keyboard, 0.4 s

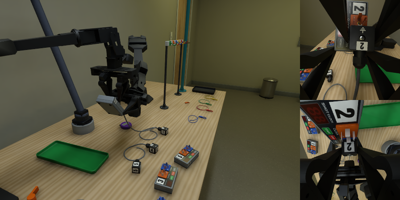R -117 207 545, 1 100 0, -94 1 35, 31. L -110 249 530, -33 23 -91, -94 0 34, 54. Camera 440, 0 36 93, 100 -1 0

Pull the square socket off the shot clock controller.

R> x9 L> x4
